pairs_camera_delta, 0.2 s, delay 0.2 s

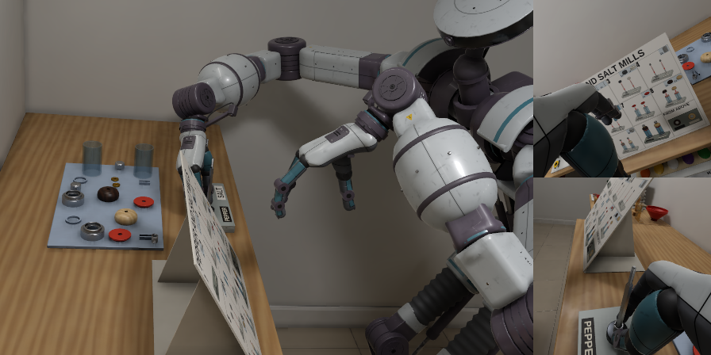R -149 55 1641, 22 93 30, -32 36 -88, 3, tips 21 41 153, 24 74 155, 9 55 83. L 89 49 1262, -13 90 42, 94 -2 33, 119, tips 22 14 152, 30 -130 154, 6 -130 154. Base. Camera 809, 13 -90 -42

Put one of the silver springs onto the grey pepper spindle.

R: position x=+0 y=+1 z=+0 grip=+6 thumb thumb_x=+0 thumb_y=-6 thumb_z=+0 index index_x=-1 index_y=+6 index_z=+0 | L: position x=+0 y=+0 z=+0 | base forward=+0 left=+0 turn_left=+0.0
